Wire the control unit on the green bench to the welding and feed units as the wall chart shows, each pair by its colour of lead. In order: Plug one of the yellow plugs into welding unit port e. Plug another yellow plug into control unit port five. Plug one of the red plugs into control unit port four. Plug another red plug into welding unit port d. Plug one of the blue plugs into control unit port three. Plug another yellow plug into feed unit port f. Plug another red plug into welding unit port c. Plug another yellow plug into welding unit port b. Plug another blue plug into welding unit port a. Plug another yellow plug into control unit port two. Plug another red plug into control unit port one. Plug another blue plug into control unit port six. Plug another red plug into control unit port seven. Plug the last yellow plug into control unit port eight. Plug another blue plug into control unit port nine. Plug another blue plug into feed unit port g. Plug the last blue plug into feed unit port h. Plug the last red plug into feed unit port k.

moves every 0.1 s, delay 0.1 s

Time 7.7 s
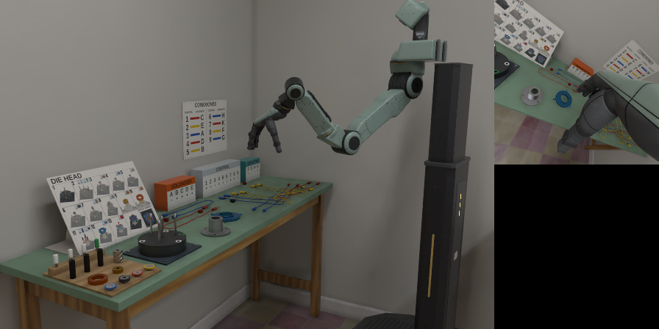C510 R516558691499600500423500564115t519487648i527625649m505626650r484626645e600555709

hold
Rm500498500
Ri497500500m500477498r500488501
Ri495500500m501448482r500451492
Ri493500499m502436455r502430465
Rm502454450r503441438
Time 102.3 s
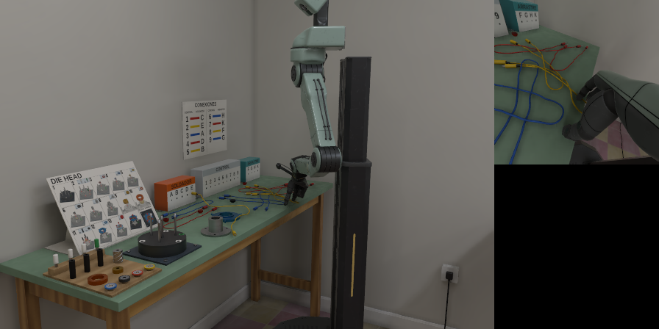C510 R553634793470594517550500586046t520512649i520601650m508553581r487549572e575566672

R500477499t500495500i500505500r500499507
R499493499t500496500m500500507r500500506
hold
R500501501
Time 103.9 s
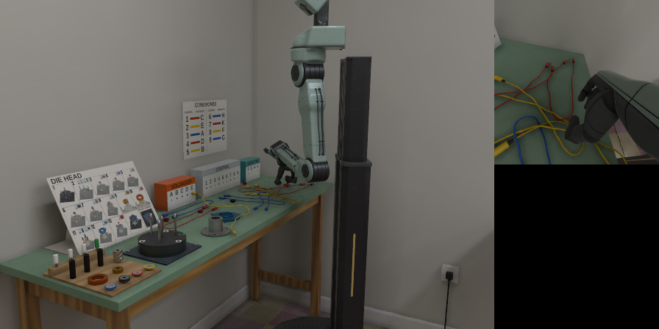C510 R547626835481594529584500555019t522530629i523584631m508552590r487549580e568586720

R492498546500518499500i501489500
R491500547499517499500t501504500i501495500
R492502544499515500500t500506500i500495500
R493505539500511500500t500498499i500498499
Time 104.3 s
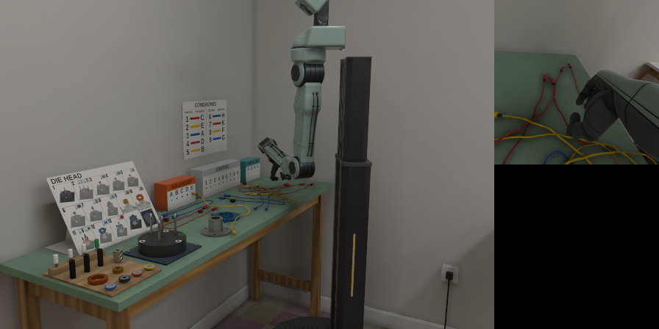C510 R543626855489594532595500532008t522536629i524574631m508552590r487549580e557586746

R496512527501506500500t500499498i501495498m500500498r500500498
R498516514501503500500t500499500i500499500m499500500r500499500
R499511504500501500500t500503501m500500501r500500501
R500504501t500504501m500500501r500500501
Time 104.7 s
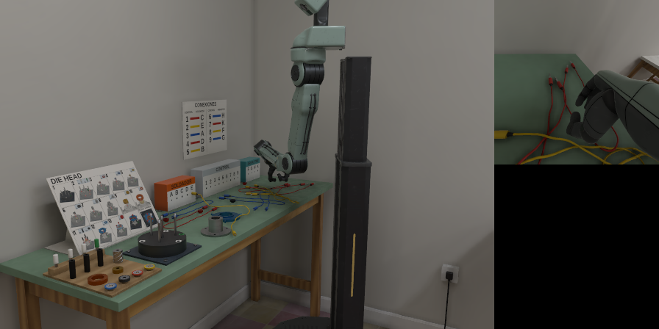C510 R542631863491594533597500525007t522536629i524572630m508552589r487548579e553584754

R500500500t500505500
Rt500502499i500498499m500500499r500500499
Rt500501500i500501500m500501500r500499500
Rt500501500i500501500m500500501r500500501
Ri500501500m500500501r500500501
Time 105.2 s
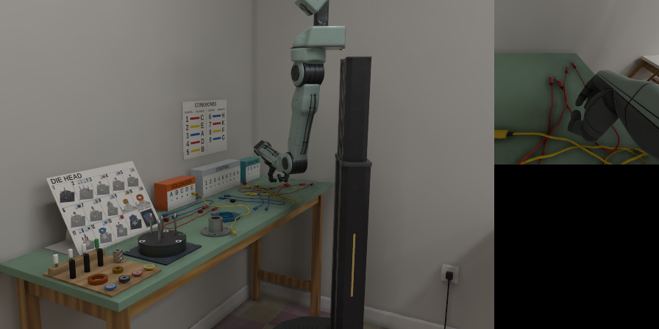C510 R542631863491594533597500526004t522540629i524573631m508553590r487548580e553584754

hold
R500500500500498500500t500499500
R500501502500492500500
R501501503500486500500
R502501503500483500500
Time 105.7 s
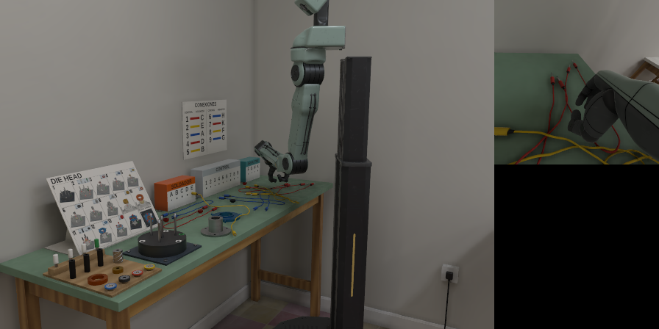C510 R542631864489594532594500534004t522539629i524573630m508552590r487548580e555585752

R501501503501483500500
R501501504501483500500t500501500
R500501504500482500500
R501501504500482500500
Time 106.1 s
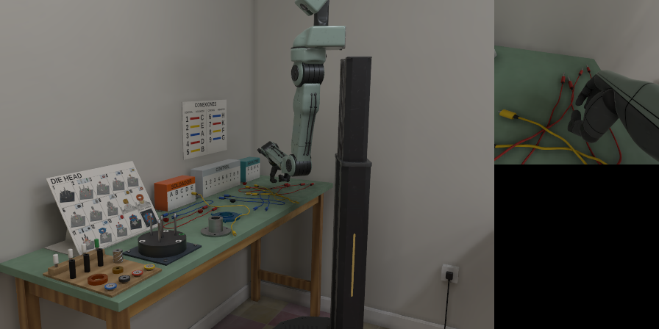C510 R542632866481594528582500557004t522540629i524573630m508552590r487548580e558586747

R501501504500483501500
R500501504500483501500
R500501503501483500500
R500502503501483500500
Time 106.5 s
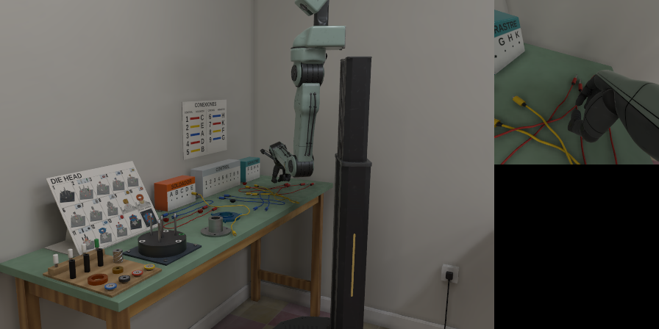C510 R542632867474594521564501577003t522540629i524573630m508552590r487548580e560586745

R500502504500482500500
R500501504500482500500
R500502504500483501500
R499503504500483501500
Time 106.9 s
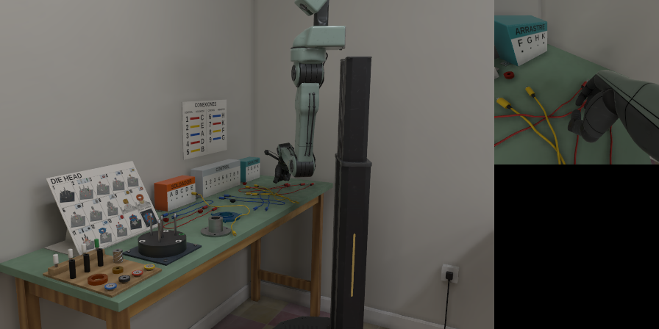C510 R541633868469594513540500591003t522540629i524573630m508552590r487548580e561586746

R498502503500483500500
R498502503500483500500
R498504503500482500500
R497506503500482500500
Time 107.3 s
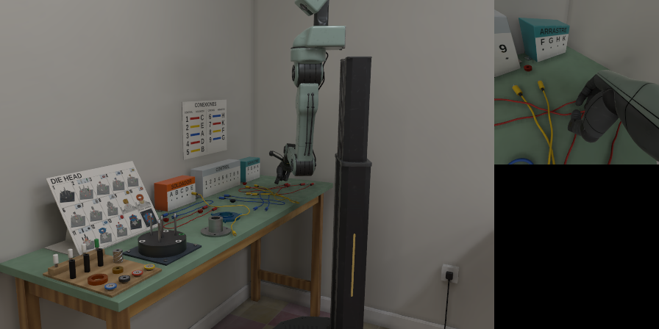C510 R540635869466594505515501599003t522540629i524573630m508552590r487548580e562585751

R496507503501483500500
R496512502501485501500
R497517501500488501500
R498517500500493500500
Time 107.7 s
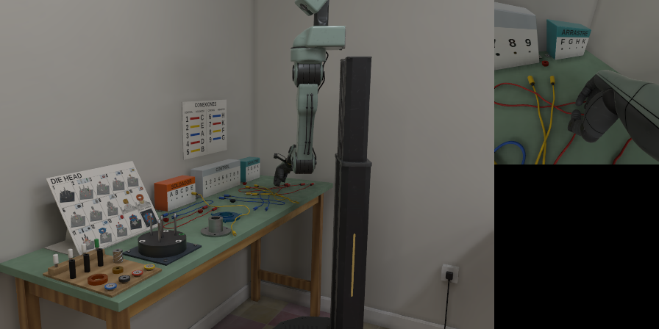C510 R539639870466594497490500600003t522540629i524573630m508552590r487548580e564584757

R500513500
R500508499
hold
hold
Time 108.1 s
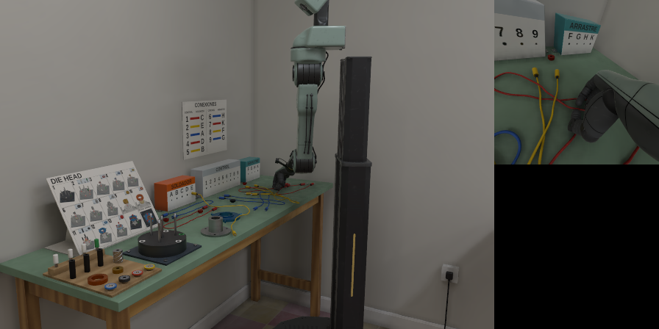C510 R538644870466594496486500599003t522540628i524573630m508552590r487548580e564584758

hold
Rt500502500i500497500
Rt500504500i500495500
hold
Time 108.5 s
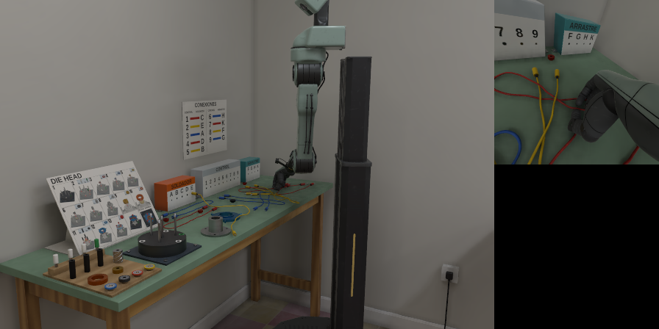C510 R538644870466594496486500599001t522541628i524571630m508552590r487548580e564584758

Rt500503500i501495500
Rt500503500i501495500
Ri501495500
Rt499503501i500495500
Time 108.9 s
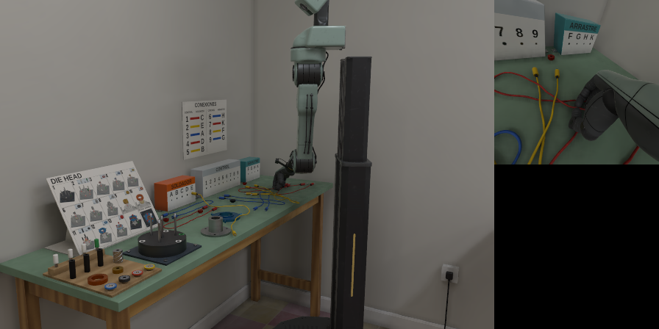C510 R538644870466594496486500599000t523545628i525566631m508552590r487548580e564584758

Rt499504500i500495499
Rt500499500i500499499
Rt500503498i501496497m500500499r500500499
Rt500506497i501493496m500499496r500500496
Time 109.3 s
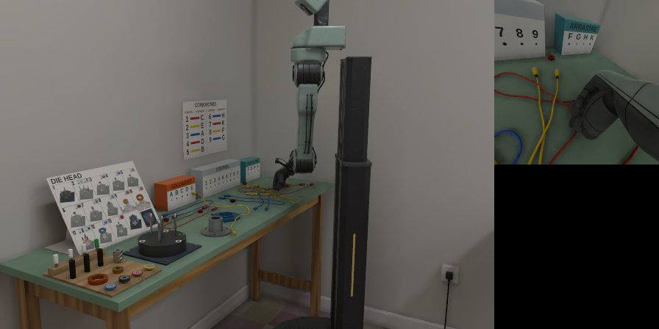C510 R538644870466594496486500599000t523546629i525564631m508552590r487548580e564584758

Rt501508497i502491496
Rm500500496r500500496
Rm500500496r500500497
Rm500500496r500500497
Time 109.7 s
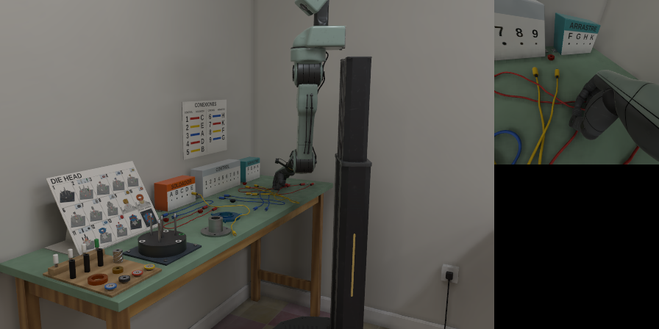C510 R538644870466594496486500599000t523547628i526562631m508552585r487548576e564584758

Rt500507497m500500496r500500497
Rm500500496r500501497
R500495500m500500496r500501497
R500484501499500501500m500500497r500501497
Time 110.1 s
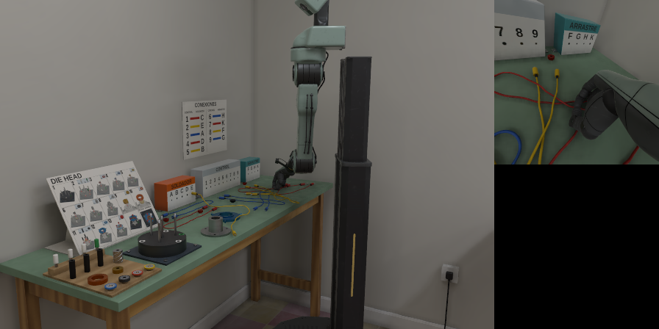C510 R538644870466594495486500599000t523547628i526562631m508552580r487549572e564584758

R502472502499501504500t500505498i500495497m500501497r500501497
R505463503499502507500t500504498
R507460504499502509500t500503499i500496498m500502499r500502499
R507459505499502510500t500504498i501495497
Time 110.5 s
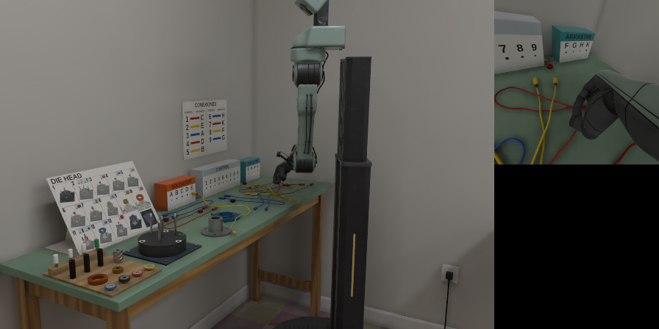C510 R539630871459591495488500599000t523547628i525562631m508553576r487550568e565584759

R507460505499502510500t500505498
R508460505499502510500t500506497i501494496r500500499
R512462503499501508500i501493496
R518467498499501505500t500507496m500500499
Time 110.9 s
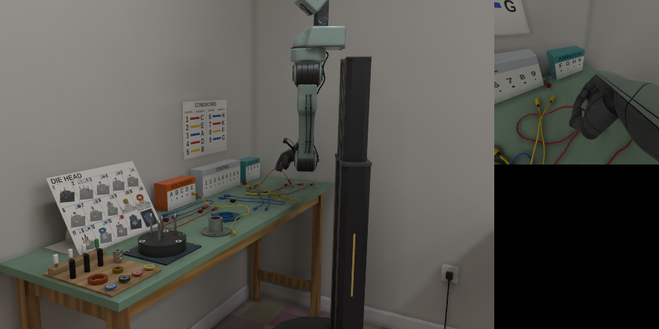C510 R542612873446584496492500600000t523547628i526562631m508554576r487551568e568583763

R525475493499502502500
R531487487500503498500
R532495484500504496500
R529497484500504496500
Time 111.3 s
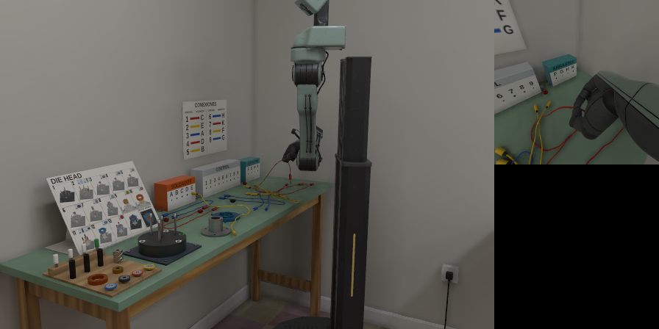C510 R554603869446584498496500600000t523547628i526562631m508554575r487551567e570583760

R523498487499503496500
R517499491499502497500
R511500495
R505500498500500499500t500505498i501495497
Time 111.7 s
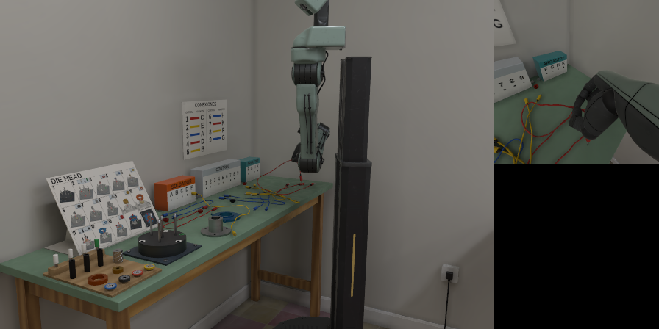C510 R564603864449586500500500600000t523548628i526562631m508554575r487551567e571584757

Rt500503499i500497498m500500501
Rm500500502r500500501
Rr500500502
Rm500499502
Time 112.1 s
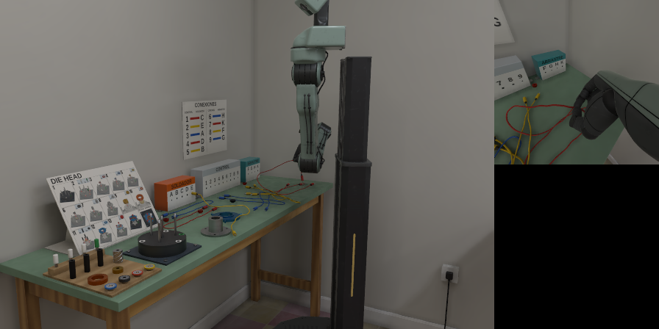C510 R565603864450587500500500600000t523547629i525563631m508554577r487551568e571584757

Ri501496498
Rr500499501
hold
hold
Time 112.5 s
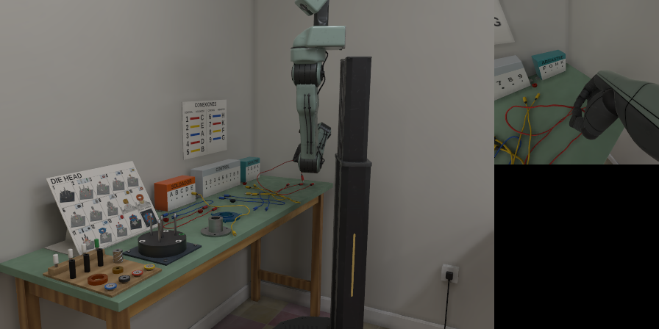C510 R565603864450587500500500600000t523547629i525563631m508553578r487551570e571584757

hold
hold
R499498500
R495488499
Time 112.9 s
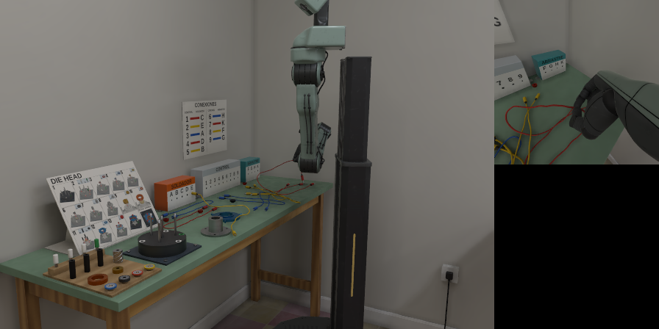C510 R565603864450587500500500600000t523547629i525563631m508553578r487550570e571584757

R491475497
R487465496
R484459496t500504498i501495497
R483456497m500501499r500501499
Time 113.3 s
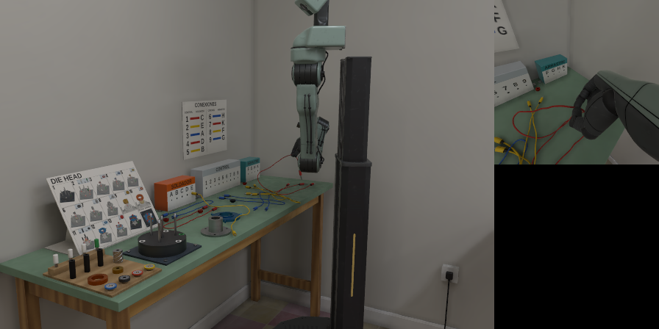C510 R560591863450587500501500600000t523547629i525563631m508553578r487550570e571583760

R483456496500499500500t500505497i501494496m500501498r500501498
R484456496502498500500t500506497i501493496
R485455496503498501500t500507497
R486455496506497501500i501492496
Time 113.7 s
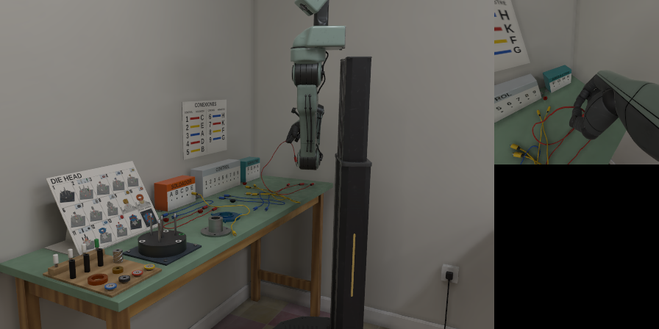C510 R553571861450587502499498600000t523547628i525562631m508554576r487551568e571580768

R487455496508495501500
R488455495509494502500t501507496
R488455495509495502500
R488456496510495501500
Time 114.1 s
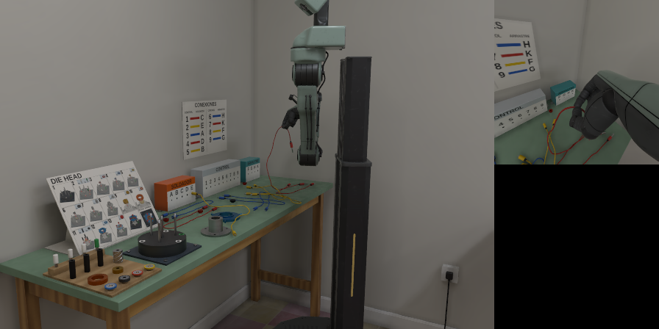C510 R547551859449585509493485599000t523548629i525562631m508554576r487551568e572577776

R487456496510494501500
R487456496509494502500
R488455496509495502500m500500499
R490455497509495502500
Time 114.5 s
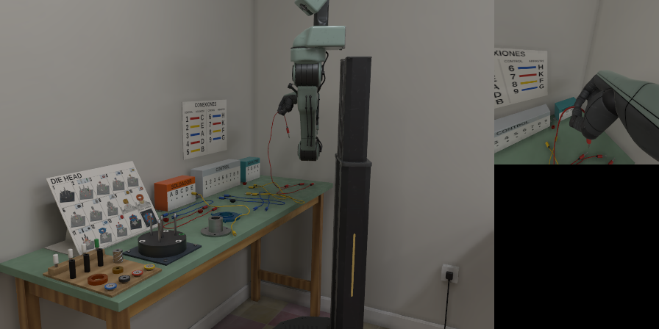C510 R541531858447583518486470594000t523547629i525562631m508554576r487551568e573571786

R492455497508494502500
R493454498507493502500
R493454499506493502500
R494454499506493502500
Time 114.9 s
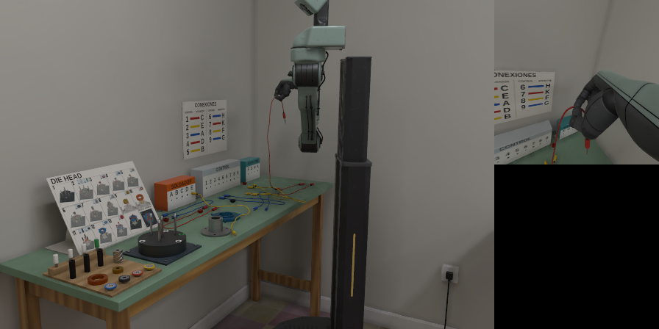C510 R537510857443579522478459588000t523547629i525562631m508554575r487551568e577561800

R492455497506493502500
R485461493504493503500
R476469489503492504500
R466483486501491505500
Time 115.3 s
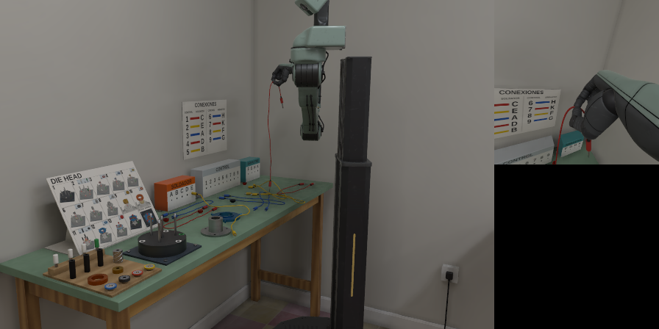C510 R532492855438575521470452582000t523547629i525562631m508554575r487551568e577550810

R460494483499491505500
R458498481498491505500
R459498481498492505500
R463499482498492505500t500505498i501495497r500501499
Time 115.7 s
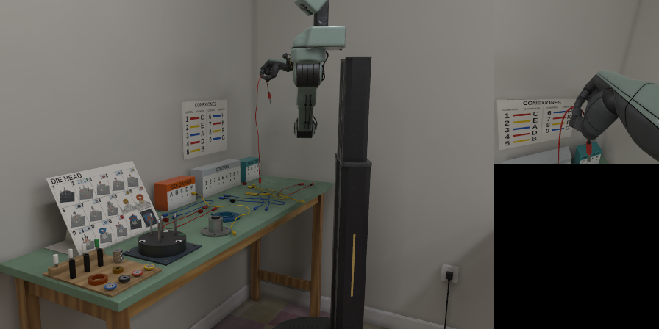C510 R514489847431571511462451578000t523547629i525562631m508554575r487551568e566551811

R467499484498492504500t500504498
R472499487499494504500i501496497m500500501r499500500
R478499490499496503500t500503499i501496498m500500502r500499502
R488499494499497502500
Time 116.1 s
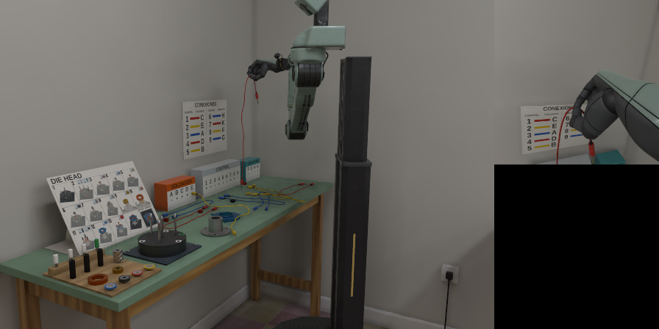C510 R500488840426567503458450576000t523547629i525562631m508554576r486552567e558553809

Rm500499502
hold
Rt500504498
Rr500499501
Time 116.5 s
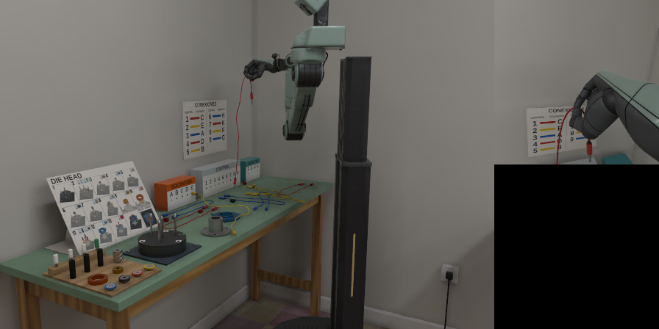C510 R498488839425566501457450575000t523547629i525562631m508553578r486551569e557553809

hold
hold
hold
hold
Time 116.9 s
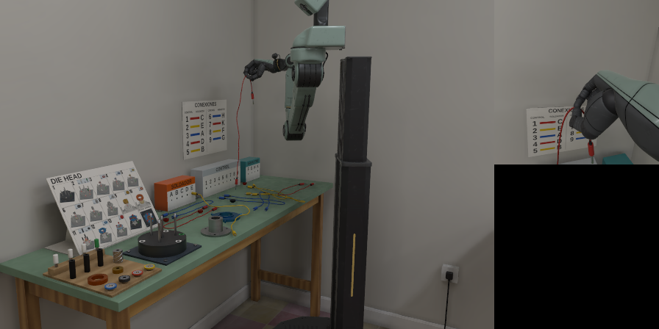C510 R498488839425566501457450575000t523547629i525562631m508553578r486550570e557553809

Rm500500501
hold
hold
hold
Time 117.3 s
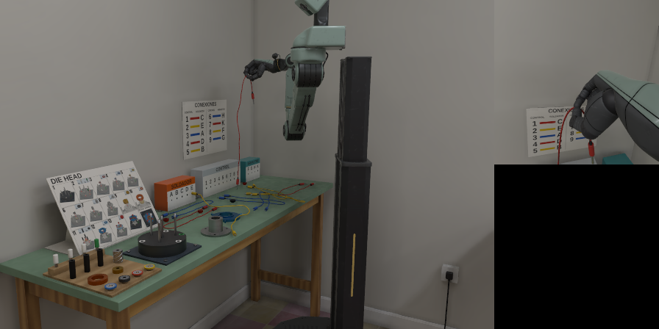C510 R498488839425566501457450575000t523547629i525562631m508553579r486550570e557553809

hold
hold
hold
hold
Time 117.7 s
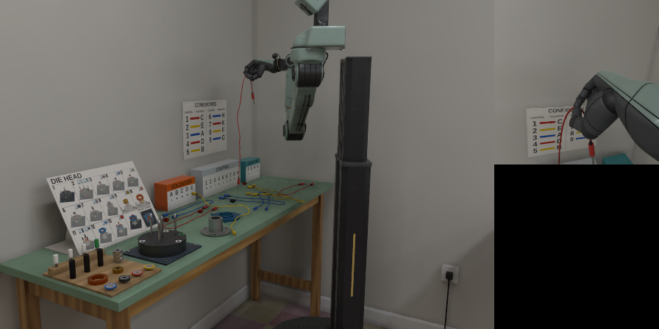C510 R498488839425566501457450575000t523547629i525562631m508553579r486550570e557553809

hold
hold
hold
hold
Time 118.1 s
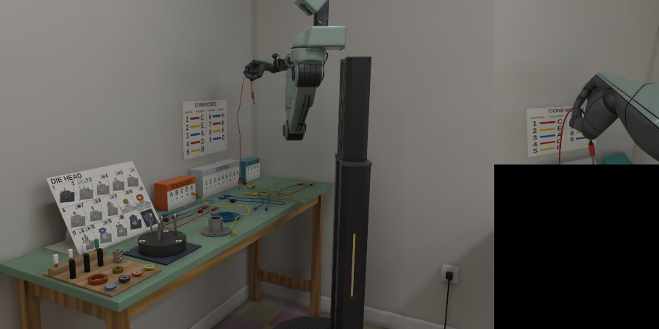C510 R498488839425566501457450575000t523547629i525562631m508553579r486550570e557553809

hold
hold
hold
hold
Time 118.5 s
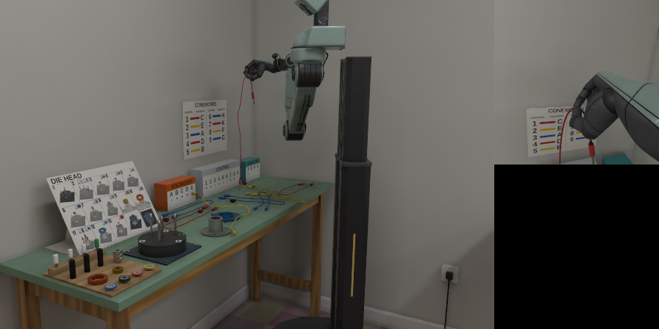C510 R498488839425566501457450575000t523547629i525562631m508553579r486550570e557553809

hold
hold
hold
hold
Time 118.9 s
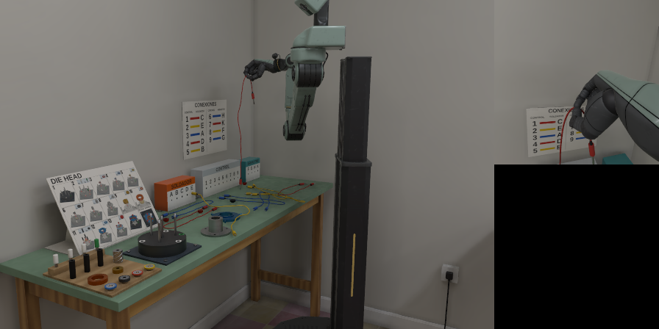C510 R498488839425566501457450575000t523547629i525562631m508553579r486550570e557553809

hold
hold
hold
hold
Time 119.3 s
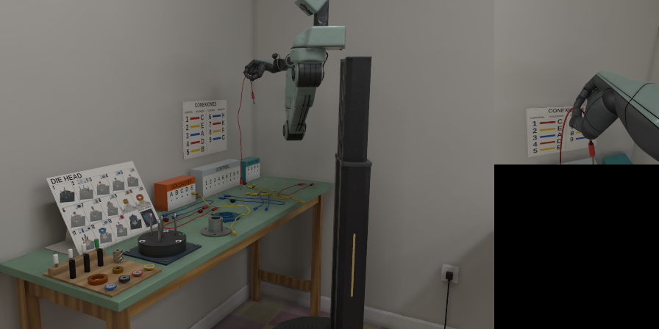C510 R498488839425566501457450575000t523547629i525562631m508553579r486550570e557553809

hold
hold
hold
hold
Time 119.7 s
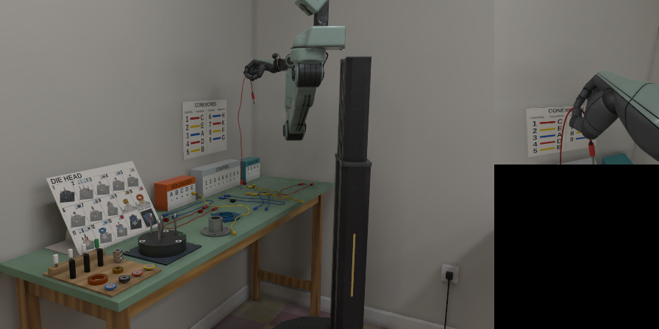C510 R498488839425566501457450575000t523547629i525562631m508553579r486550570e557553809

hold
hold
hold
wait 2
R505499512500506499500
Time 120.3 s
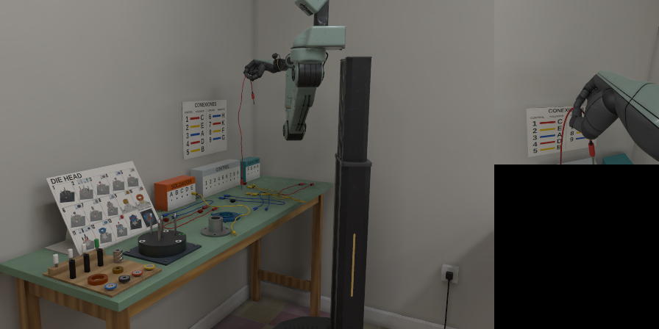C510 R498488839425566501457450575000t523547629i525562631m508553579r486550570e557553809

R510498526500512498500
R513498534500516497500
R514498538499518496500t500505498i501495497m500501499r500501499
R514497540499519497500t500506497i501494496m500501498r500501498
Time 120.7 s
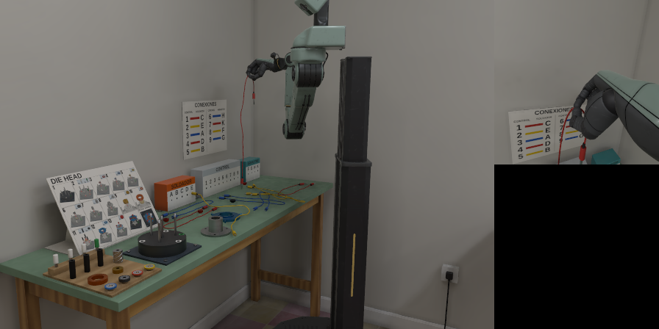C510 R503487851429569514470452582000t523547629i525562631m508553579r486550570e556550812

R514497540500520497500
R514497539500520496500t500507496i501493495m500500498
R514497540500519496500i502492495
R514498540500519496500
